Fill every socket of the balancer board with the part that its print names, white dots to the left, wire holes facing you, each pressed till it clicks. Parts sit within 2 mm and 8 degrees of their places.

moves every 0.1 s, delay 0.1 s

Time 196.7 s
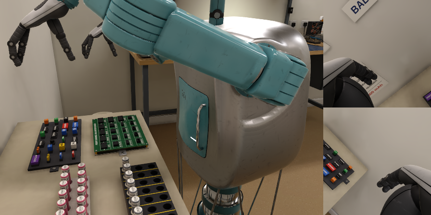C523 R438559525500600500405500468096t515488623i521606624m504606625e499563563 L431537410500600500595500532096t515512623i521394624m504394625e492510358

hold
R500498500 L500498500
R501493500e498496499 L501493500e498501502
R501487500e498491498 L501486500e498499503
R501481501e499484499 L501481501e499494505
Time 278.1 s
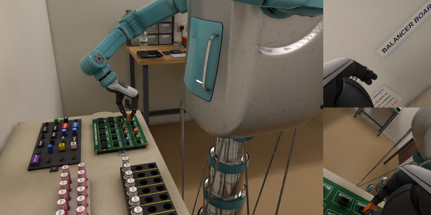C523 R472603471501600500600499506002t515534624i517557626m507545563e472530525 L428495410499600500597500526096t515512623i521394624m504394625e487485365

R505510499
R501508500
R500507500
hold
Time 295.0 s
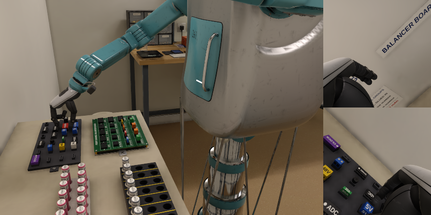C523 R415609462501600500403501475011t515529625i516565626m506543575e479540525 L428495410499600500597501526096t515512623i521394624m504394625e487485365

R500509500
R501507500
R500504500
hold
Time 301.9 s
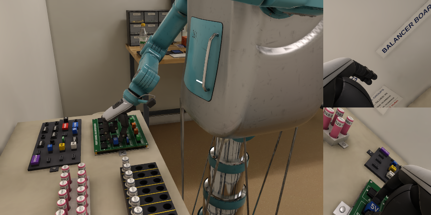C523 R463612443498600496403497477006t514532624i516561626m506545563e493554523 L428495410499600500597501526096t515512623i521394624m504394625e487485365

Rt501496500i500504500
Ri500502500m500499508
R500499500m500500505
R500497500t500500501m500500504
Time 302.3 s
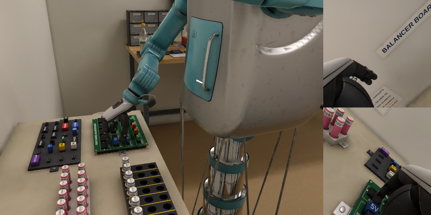C523 R463612443498600496403497477011t515528624i515565625m506544567e493554523 L428495410499600500597501526096t515512623i521394624m504394625e487485365

R499493500m500500502
R500491500m500500502e495496501
R500491500m500500502
R497491500m500500502
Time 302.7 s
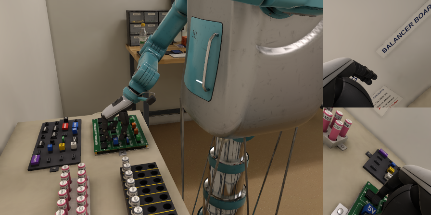C523 R463609443498600496403497477011t515528625i515565626m506543571e492553524 L428495410499600500597501526096t515512623i521394624m504394625e487485365

R493489499m500500502
R486488498m500500502
R477490498501500499500
R471494497
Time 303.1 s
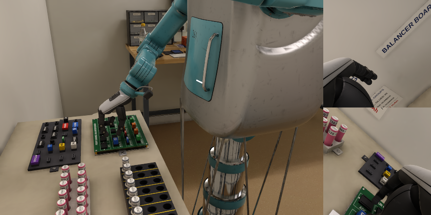C523 R460605442498600496403497477011t515528625i515565626m506543573e489552524 L428495410499600500597501526096t515512623i521394624m504394625e487485365

R466497496501499500500
R464500495501499500500e485492490
R464503495501500499500e485492488
R466505496501500499500
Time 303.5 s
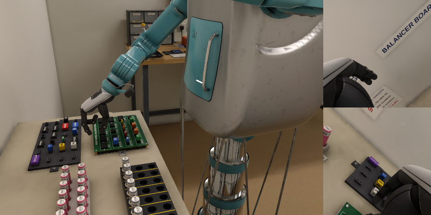C523 R446603441499600498403499476011t515528625i515565626m506543574e484549520 L428495410499600500597501526096t515512623i521394624m504394625e487485365

R468508497501499500500
R475511497
R482513498
R490514499
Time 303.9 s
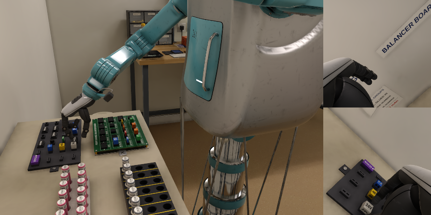C523 R432607439500600499403500475011t515528625i515565626m506543574e479547515 L428495410499600500597501526096t515512623i521394624m504394625e487485365

R496512500
R500510500501500500500
R501508500
R501505500
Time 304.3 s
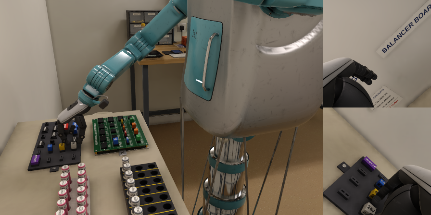C523 R429612439501600500403500475011t515528625i515565626m506543574e480549512 L428495410499600500597501526096t515512623i521394624m504394625e487485365

R500503500
hold
hold
hold
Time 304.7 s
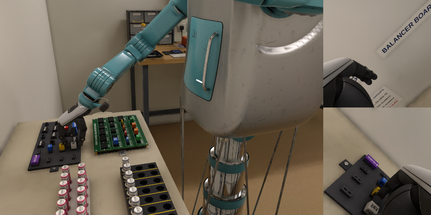C523 R430614439500600500403500475011t515528625i515565626m506543574e480549512 L428495410499600500597501526096t515512623i521394624m504394625e487485365

R499499500t500506500i500495500
R498499500
Rt500506500i500494500
Rt500506500i501494500
Rt500504499i500496499
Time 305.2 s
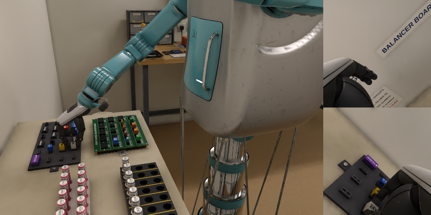C523 R429613439500600500403500475004t515533625i515561626m506543574e480549512 L428495410499600500597501526096t515512623i521394624m504394625e487485365

Rt501508497i501492497m500500498
Rt501512495i502488495m500500497
R500500500
R500497500t501513496i502488496m500500497
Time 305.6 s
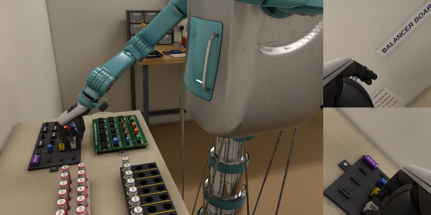C523 R429613439500600500403500475002t515534624i516559625m506544572e480549512 L428495410499600500597501526096t515512623i521394624m504394625e487485365

R500493500m500500497
R500488501m500500497
R501484501m500500497
R504483502e496493507
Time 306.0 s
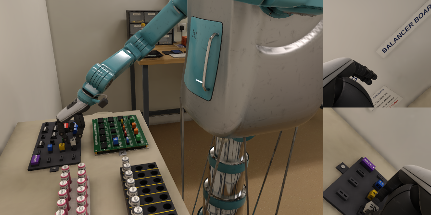C523 R429609439500600500403500475002t515534624i516560625m507544569e479548513 L428495410499600500597501526096t515512623i521394624m504394625e487485365

R509484504m500500497
R517486508500501500500
R524489512m500500497
R529492515
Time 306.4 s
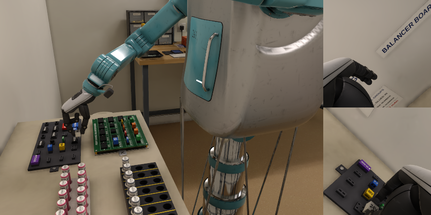C523 R435603442500600500403500476002t515534624i516560625m507544566e479546517 L428495410499600500597500526096t515512623i521394624m504394625e487485365

R533495516500500500500m500501497
R534498517500501501500e513498522
R533501517
R530504515
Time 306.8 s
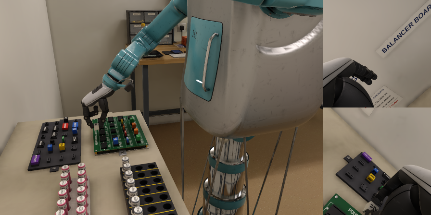C523 R449601449499600500403499477003t515534624i516560625m507545563e485546526 L428495410499600500597500526096t515512623i521394624m504394625e487485365

R527507513
R520510510500500500500
R513512506
R506513503
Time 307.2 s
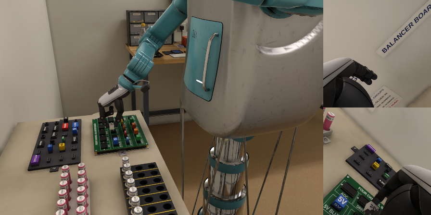C523 R459604454499600499403499477003t515534624i516560625m507545563e491546532 L428495410499600500597501526096t515512623i521394624m504394625e487485365

R501512501
R500510500
R500507499
hold
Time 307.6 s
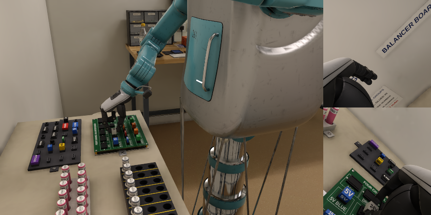C523 R460609454499600500403499477003t515534624i516560625m507545563e493548533 L428495410499600500597501526096t515512623i521394624m504394625e487485365

hold
R500500500
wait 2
R500500500500501500500
R500501500
R500503500
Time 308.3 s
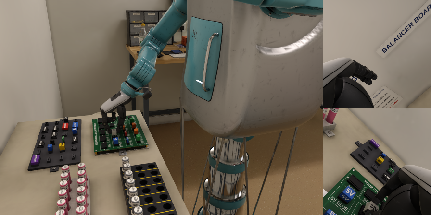C523 R460610454499600500403499478003t515534624i516560625m507545563e493548532 L428495410499600500597501526096t515512623i521394624m504394625e487485365

R500504500
R501505500
R502507501
Rt503512496
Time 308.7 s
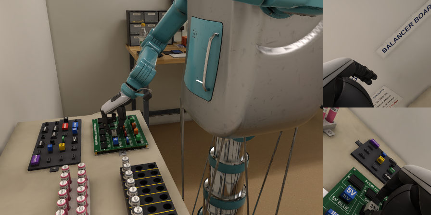C523 R460611454498600499403498478003t515534624i516560625m507545563e493549532 L428495410499600500597501526096t515512623i521394624m504394625e487485365

hold
hold
R501505501498501499500t503522492i504478491m500500501
R501505501497501499500t505535483i507466482
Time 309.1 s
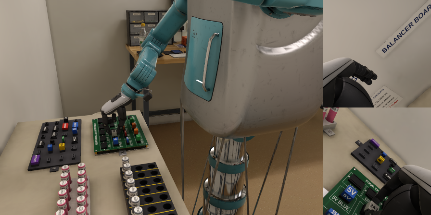C523 R460611454498600499402498478003t515535624i516560625m507545563e493549532 L428495410499600500597501526096t515512623i521394624m504394625e487485365

R501508501498501499500t507541478i509460476
R502511501t507541477
R503513502m500500499
R503514502t506540477i509460475
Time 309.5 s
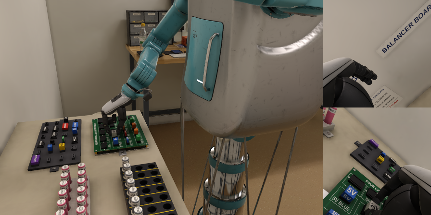C523 R460611454498600496402497479001t515536623i516559625m507545564e494549533 L428495410499600500597501526096t515512623i521394624m504394625e487485365

R503515502
R504516502
hold
hold
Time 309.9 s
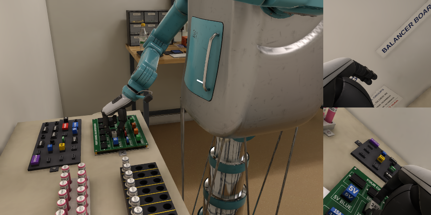C523 R460612454497600495402497479001t514537623i516560625m507545563e495549533 L428495410499600500597501526096t515512623i521394624m504394625e487485365

R501507501e497499499
R499501500
R499500500
hold
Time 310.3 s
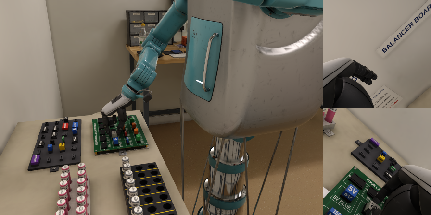C523 R460612454499600496402498479001t514536623i516559625m507545563e494548533 L428495410499600500597501526096t515512623i521394624m504394625e487485365

hold
Rt503522491i504478491
Rt499500500i500499500
R499500500t500499500i500501500
Rt500499500i500502500
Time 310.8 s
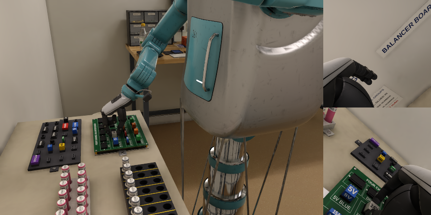C523 R460612454499600496402498479003t514534624i516560626m507545563e494548533 L428495410499600500597501526096t515512623i521394624m504394625e487485365

Rt500499499i500502499
Rt500499500i500502500
Rt500495500i499504500m500499504
Rt501495500
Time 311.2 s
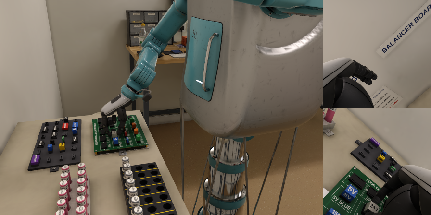C523 R460612454499600496402498479007t514531624i516563625m507545563e494548533 L428495410499600500597501526096t515512623i521394624m504394625e487485365

Rt501497500i500501500m500499508
R500499500
R500497500i500499500
R500494500m499501503
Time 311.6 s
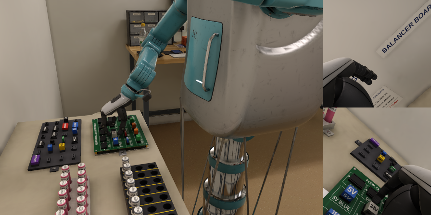C523 R460612454499600496402498479011t515528624i515565625m507543570e494548533 L428495410499600500597501526096t515512623i521394624m504394625e487485365

R501492500m499500502
R500491500m500500502
R496490503m500500502
R488488507
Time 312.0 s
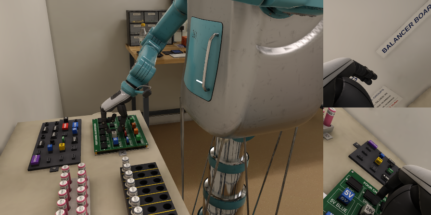C523 R460608454499600496402498479011t515528624i515565625m506543573e493547533 L428495410499600500597501526096t515512623i521394624m504394625e487485365

R478488514
R468491520500499500500
R461495524501499500500
R458497526501499500500
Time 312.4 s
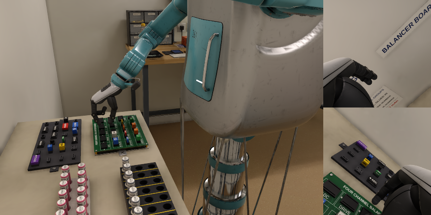C523 R449604461499600497402498478011t515528624i515565625m506544574e491541537 L428495410499600500597501526096t515512623i521394624m504394625e487485365

R457499526501499500500e492481508
R458501526
R458502526501499500500
R458503526
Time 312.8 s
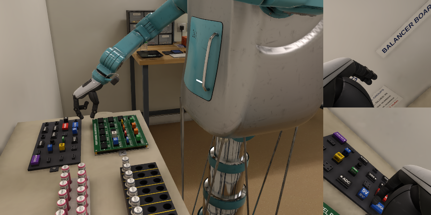C523 R430604472500600498403499477011t515528624i515565625m506544574e488534541 L428495410499600500597501526096t515512623i521394624m504394625e487485365

R459505525500499500500
R460508525501499500500
R465511522
R474513516
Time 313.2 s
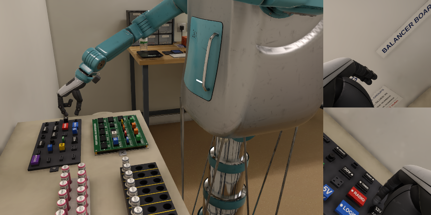C523 R413606483500600499403500476011t515528624i515565625m506544574e484531539 L428495410499600500597501526096t515512623i521394624m504394625e487485365

R484513509500500500500
R494512504
R499509501
R501508500
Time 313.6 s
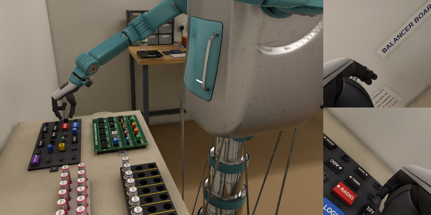C523 R407612487501600499403500475011t515528624i515565625m506544574e481533535 L428495410499600500597501526096t515512623i521394624m504394625e487485365

R501506500
hold
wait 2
Rt500504500i500495500
hold
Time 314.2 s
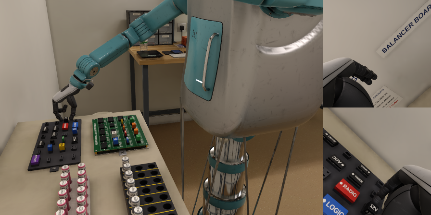C523 R407614487500600499403500476011t515528624i515565625m506544574e482534535 L428495410499600500597501526096t515512623i521394624m504394625e487485365

R499499500i501495500
Rt500503501i501494500
R500500500t500499501i500499500
Rt500503499i500495498
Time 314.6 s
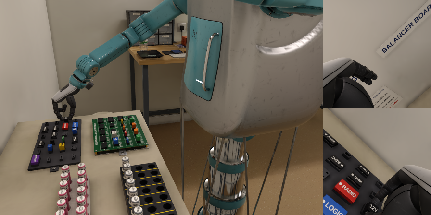C523 R407613487500600499403500476005t515531624i516560626m506544574e482534535 L428495410499600500597501526096t515512623i521394624m504394625e487485365

Rt501508497i501492497m500500497
R500500500t501512496i502489496
R500497500m500500497
R500494500t501511497i502489497m500500497
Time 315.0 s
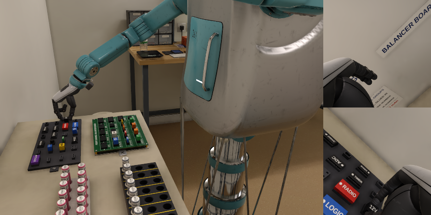C523 R407613487500600499403500476004t515532624i516558625m506544572e482534535 L428495410499600500597501526096t515512623i521394624m504394625e487485365

R500492500m500500497
R501490500m500500497
R508487497m500500497
R517485493
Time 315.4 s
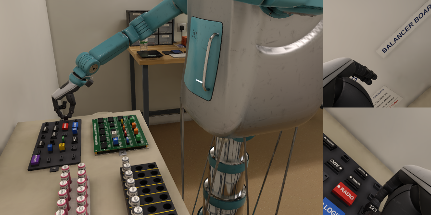C523 R407610487500600499403500476003t515533624i516558626m506544569e482533536 L428495410499600500597501526096t515512623i521394624m504394625e487485365

R531486487i501489496m500500497e509493514
R542487482e511495514
R547490480m500500497e512499512
R548493479500501500500e511502508
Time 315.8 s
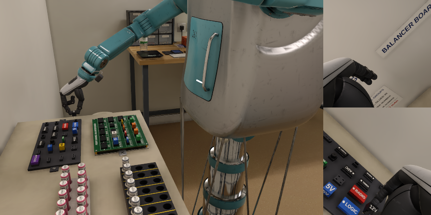C523 R419604481500600499403500476004t515532624i516558626m506544566e486530542 L428495410499600500597500526096t515512623i521394624m504394625e487485365

R548496479
R548498480m500501498
R548501480500500500500
R545504480
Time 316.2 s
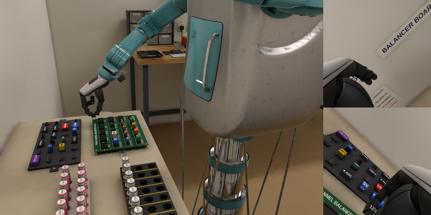C523 R440602473499600500403499477004t515532624i516558625m506544563e491532544 L428495410499600500597500526096t515512623i521394624m504394625e487485365

R535509485
R524512490500500500500
R512513495
R504512498
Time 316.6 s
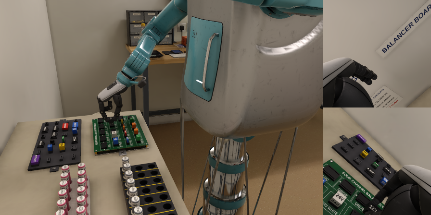C523 R456605466499600500403499477004t515532624i516558625m506545562e494538542 L428495410499600500597501526096t515512623i521394624m504394625e487485365

R500510500
R500507500
hold
R499501500
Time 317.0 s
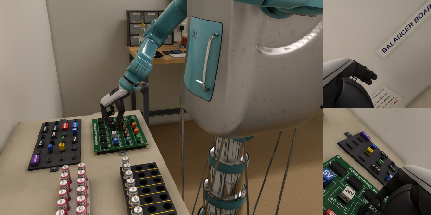C523 R457609466499600499403499477004t515532624i516558625m506545562e495541541 L428495410499600500597501526096t515512623i521394624m504394625e487485365

hold
hold
R499500499
R499501499500500499500
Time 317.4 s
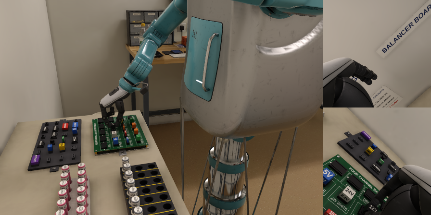C523 R457609466499600499403499477004t515532624i516558625m506545562e495541541 L428495410499600500597501526096t515512623i521394624m504394625e487485365

R499502500
R500503500
R501505500
R502507501
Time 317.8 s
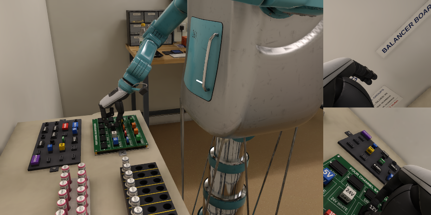C523 R456610465500600499403500477004t515532624i516558625m506545562e495541541 L428495410499600500597501526096t515512623i521394624m504394625e487485365

hold
R501505501
hold
hold
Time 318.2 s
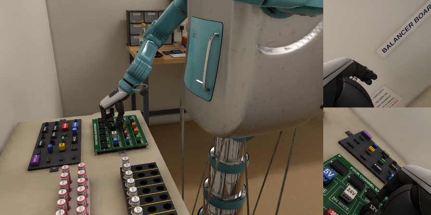C523 R456611465499600499403499477004t515533624i516558625m506545562e495541541 L428495410499600500597501526096t515512623i521394624m504394625e487485365

R501504501499500499500t503522492i504480491m500499502
R501505501497500498500t505535483i507468482
R501507501t506540478i508462476m500500501
R502510501t505540478i505462476
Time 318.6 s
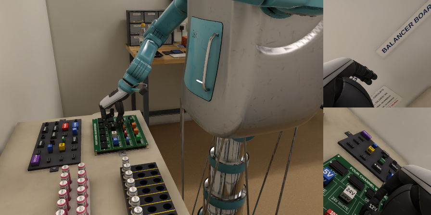C523 R456611465500600496403500477002t516534624i518557625m506544564e495541541 L428495410499600500597501526096t515512623i521394624m504394625e487485365

R503512501500500499500t506540478i508462476e499501499
R503514502m500500499
R503514503t506539479i509461475
R504515503
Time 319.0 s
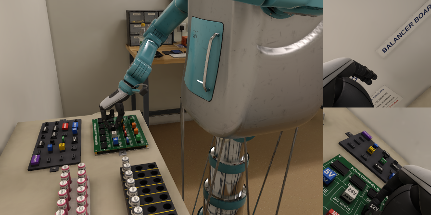C523 R457612465500600495403499477002t515535623i516558625m507545563e495540542 L428495410499600500597501526096t515512623i521394624m504394625e487485365

R504514503
R504512502
R501506501
R499500500
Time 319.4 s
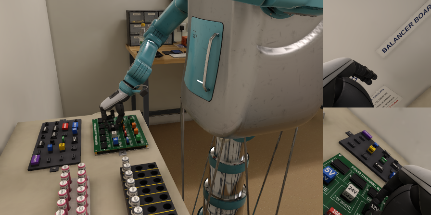C523 R457612465500600495403499477002t515535623i516558625m507545563e495541542 L428495410499600500597501526096t515512623i521394624m504394625e487485365

R499499500
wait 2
Rt503522492i504478491
Rt499500500i500499500
Rt500499500i500501500
